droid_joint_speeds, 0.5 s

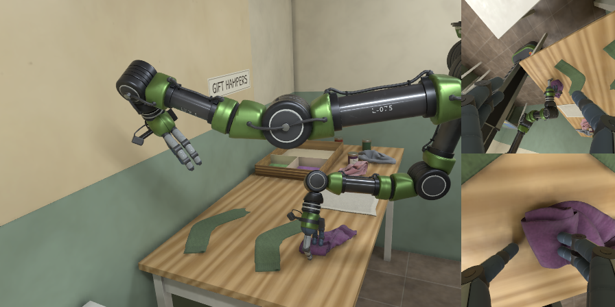R joints -22 10 87 27 -84 116, 502 -23 805, -1 -18 -98, -7 -98 18, 56, tips 0 -37 145, 12 36 146, -12 36 146. L joints 16 75 39 38 -109 150, 716 330 1217, -42 -21 -88, 76 -62 -21, 100, tips 0 59 145, 12 -58 147, -12 -58 147. Torso joints 653. Base. Camera 163 1040 1500, 49 -82 -29, -87 -49 -8

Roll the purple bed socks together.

[0.00, 0.00, 0.00, -0.03, -0.01, 0.00, 0.63, 0.000, 0.009, 0.000, 0.000, -0.008, 0.000, 0.000, -0.009, 0.001, 0.00, 0.00, -0.01, 0.00, 0.00, 0.00, 0.21, 0.000, 0.000, 0.000, 0.000, 0.000, 0.000, 0.000, 0.000, 0.000, 0.000, 0.000, 0.000, 0.000]
